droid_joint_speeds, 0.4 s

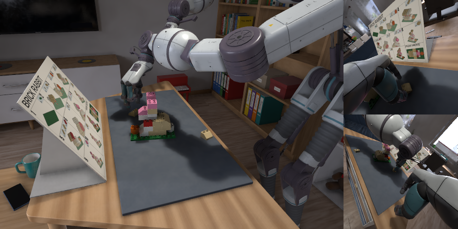R joints 110 96 -109 124 81 -36 -4, 510 -437 180, 0 0 -100, 85 52 0, 25, tips 21 27 153, 22 89 155, 9 54 92. L joints 83 -6 -84 69 24 -105 113, 729 -217 67, 2 2 -100, -72 -69 -3, 25, tips 21 -26 153, 22 -89 155, 9 -54 93. Torso joints 486. Camera 864 662 471, -29 -84 -47, -95 32 1

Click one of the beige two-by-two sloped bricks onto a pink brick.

[0.00, 0.00, 0.00, 0.00, -0.01, 0.00, 0.01, 0.80, 0.000, 0.000, 0.000, 0.000, 0.000, 0.000, 0.000, 0.000, 0.000, 0.03, -0.03, -0.16, -0.13, 0.13, 0.12, 0.13, 0.79, 0.000, 0.000, 0.000, 0.000, 0.000, 0.000, 0.000, 0.000, 0.000, 0.001]
